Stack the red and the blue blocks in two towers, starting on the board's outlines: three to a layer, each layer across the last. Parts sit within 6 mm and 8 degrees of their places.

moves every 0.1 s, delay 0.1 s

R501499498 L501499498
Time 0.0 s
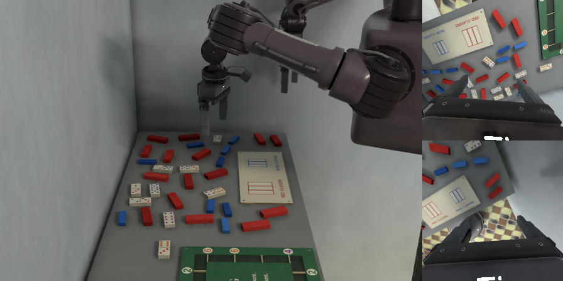C524 R566644686500600500541500591110e634546666 L502641596500600500459500409110e512557523

R501497499 L501497498
R501491499e496492500 L501492499e501494503
R501484498e496484500 L500485499e501486503
R501478498e497480500 L501479499e501481503
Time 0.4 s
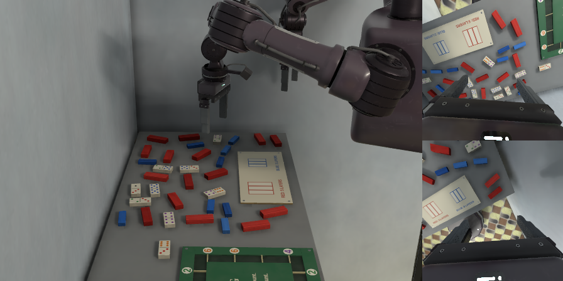C524 R566641686500600500541500591110e634545666 L502639596500600500459500409110e512556523

R501474498e497479500 L501475498e501479502
R501474498e497478500 L501474498e501479502
R501478499e496478500 L501478498e501480503
R501481499e495479500 L500481498e501482503
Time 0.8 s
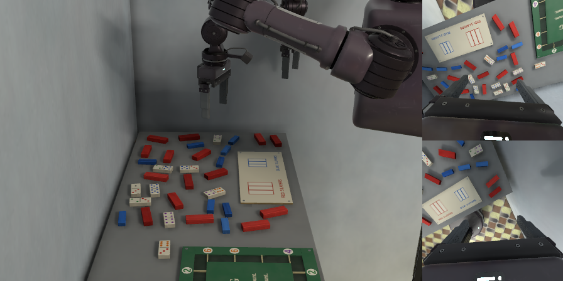C524 R566630686500600500541500591110e634535666 L502628596500600500459500409110e512546523

R501481499e496480500 L500481499e501482503
R501481498e496481501 L501481499e501482503
R501480498e496480501 L501480498e500481503
R501477498e496478500 L501478498e501480503
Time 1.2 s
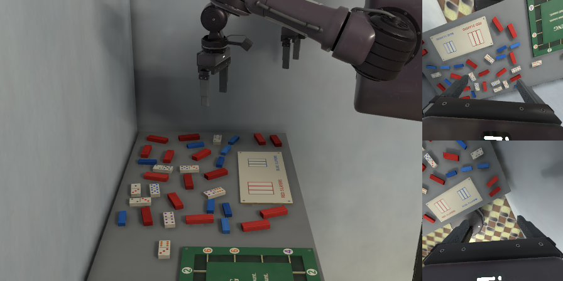C524 R566622686500600500541500591110e634526666 L502620596500600500459500409110e512537523

R501477498e496479500 L501478498e501481503
R501481498e496480501 L501481498e500482503
R501486499e495482502 L501487498e500484503
R501493499e495490501 L501494499
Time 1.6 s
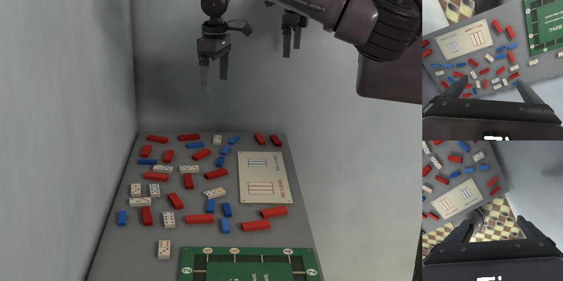C524 R566613686500600500541500591110e634515666 L502610596500600500459500409110e512526523

hold
hold
hold
hold
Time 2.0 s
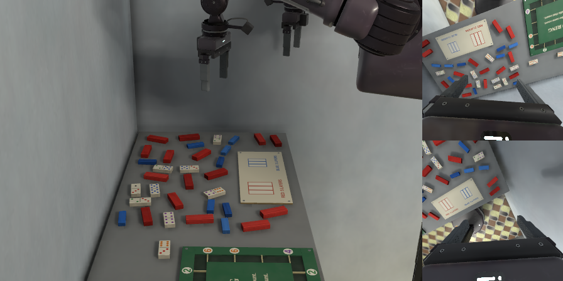C524 R566612686500600500541500591110e634515666 L502610596500600500459500409110e512526524

hold
R501499498
R501502498500499501500
R501505497 L500499498
R501509496499498502500
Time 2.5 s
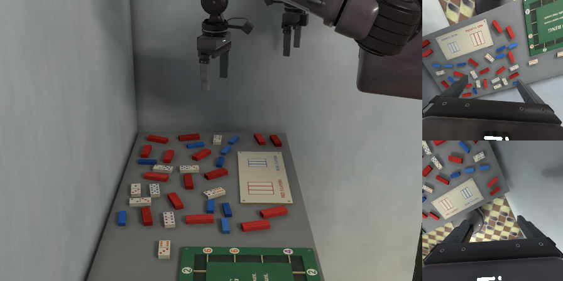C524 R566613686500600500540500591110e634515667 L502610596500600500459500409110e512526523

R501513495498497503500e502513506 L501499498
R501516494498496503500e504516507
R501519493499496504500e505517506
R501522490498496505500e507520506
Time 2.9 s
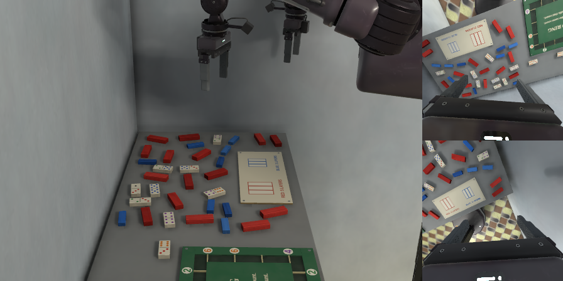C524 R566620684495600497535504593110e637523669 L502610596500600500459500409110e512526523

R501525488498495505500e509522506
R501527486498495506500e510524505
R501528484498495507500e513528504
R500529483498496508500e515532503
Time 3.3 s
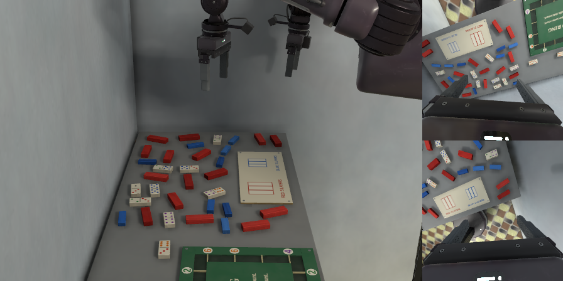C524 R566631680488599494529509595110e641531671 L502610596500600500459500409110e512526523

R500530481498496509500e517533501
R501530479499497509500e517534497
R501528477500498509500e517535494
R501527475500499509500e521536491
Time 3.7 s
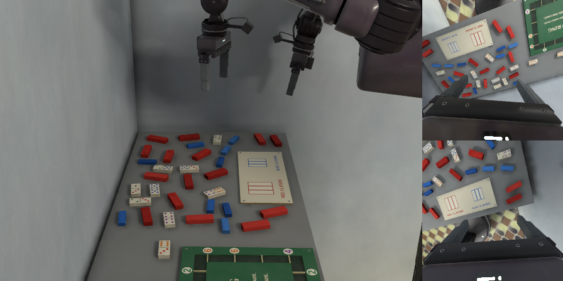C524 R565645672476597490522515596110e650547671 L502610596500600500459500409110e512526523

R501525475500500509500e521534488
R502524474501502509500e520535484
R502522475501503508500e522536480
R504520475502504507500e524538474
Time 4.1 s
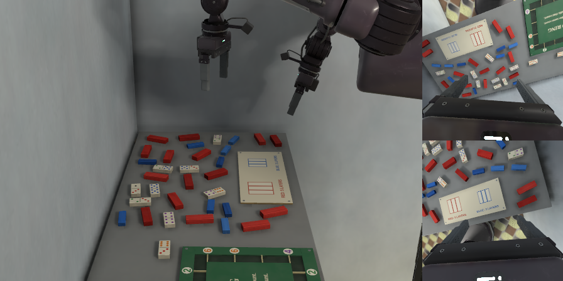C524 R565657661463593491519517597110e660564665 L502610596500600500459500409110e512526523

R504518476503505506500e523537470
R506516478503507505500e521535466
R507514479502508503500e520532464
R509512480502509502500e519529460
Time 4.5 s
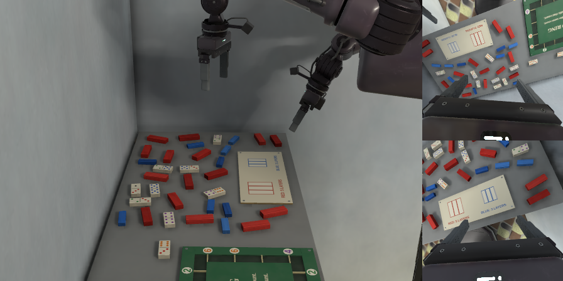C524 R567667650454589499527516595110e672583647 L502610596500600500459500409110e512526523

R512511481503510500500e518526457
R515510482502511498500e515522455
R517509483502511497500e513519453
R519508483501511495500e511516453
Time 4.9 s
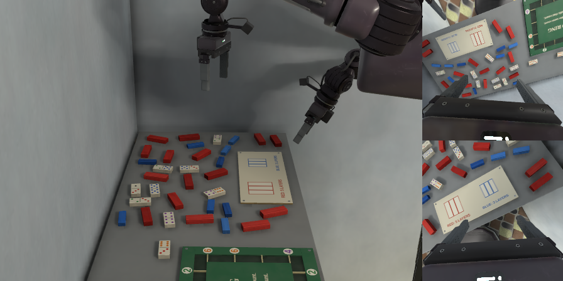C524 R571671643455589507540513591110e678591632 L502610596500600500459500409110e512526524

R520506483500511494500e508513453
R521505483499511493500e505510453
R524505483499510492500e503506454
R524503482498510492500e501504455
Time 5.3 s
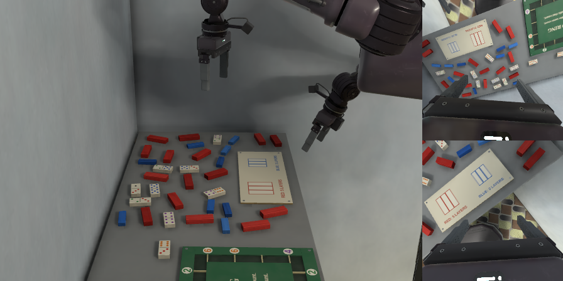C524 R581675635467593514558508581110e683596605 L502610596500600500459500409110e512526524

R524503482497510492500e499502457
R523502482496509492500e496501460
R522501481496508492500e495498463
R521499482496507492500e494497466
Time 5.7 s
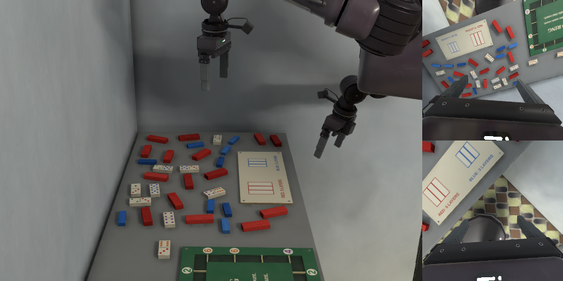C524 R592676627481597513569504572110e682596586 L502610596500600500459500409110e512526524

R519499482495506492500e493498470
R517499484495506493500e492498474
R515498485495505494500e493498477
R513497486496505495500e494497480
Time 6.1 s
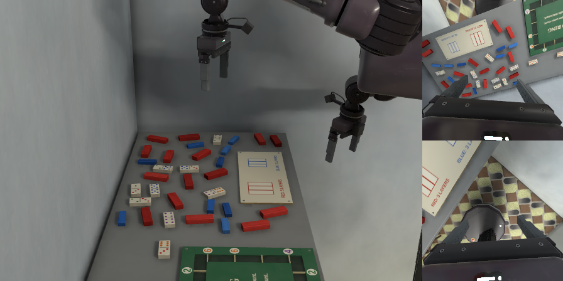C524 R600676620493600506576501565110e679594574 L502610596500600500459500409110e512526524

R511498488496504496500e494498483
R509498490497503497500e495498488
R507498493498502497500
R505499494498501498500
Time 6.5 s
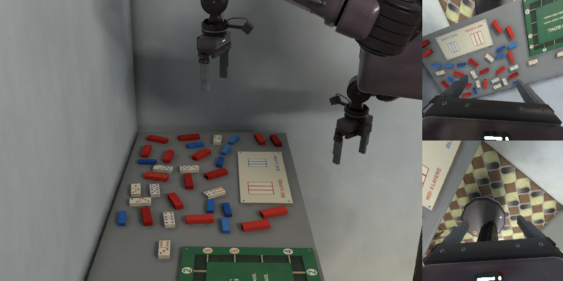C524 R603675615498600502580500560110e677593569 L502610596500600500459500409110e512526524

R502499497
hold
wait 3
R501499499
hold
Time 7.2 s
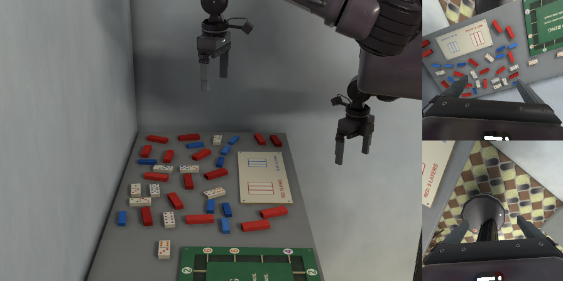C524 R605675614500600500580500560110e676592567 L502610596500600500459500409110e512526524

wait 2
L501500500
L503501502501502500500
R501500499 L507504506503504499500
L510506510504506498500e497512502
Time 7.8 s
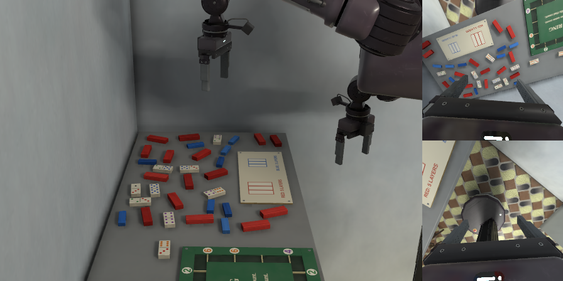C524 R605675614500600500580500560110e676592567 L503611597501600501457501410110e512526524

L513508514505507498500e496517503
L516509518506509498500e496519503
L519510522508511498500e497520504
L521511526510511497500e497526504
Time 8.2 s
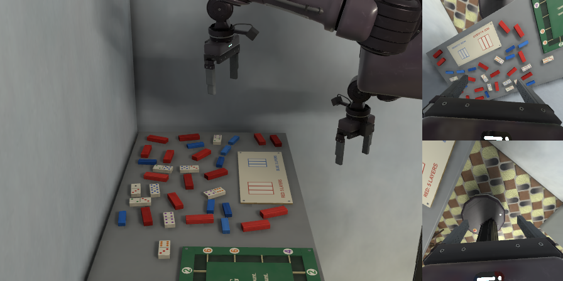C524 R605675614500600500580500560110e677592567 L509615604505599509446510416110e511533525

R501499499 L523510528512511497500e497528502
L525508530513512498500e497531501
Re499501500 L525506531514511498500e499535502
L524504532516510497500e500537501
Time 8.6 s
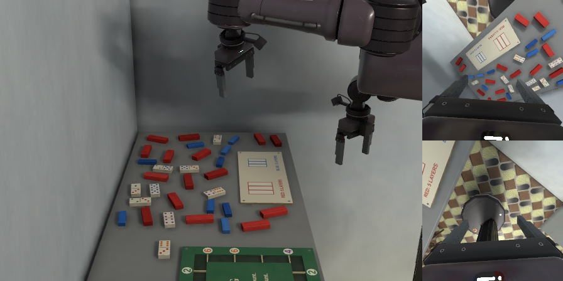C524 R605675614500600500580500560110e676592566 L521619619513595528432529433110e510549527

L521501532517509498500e503541500
L517499531517506499500e506544498
L512498529517503499500e508543497
L506497526517501500500e510543495
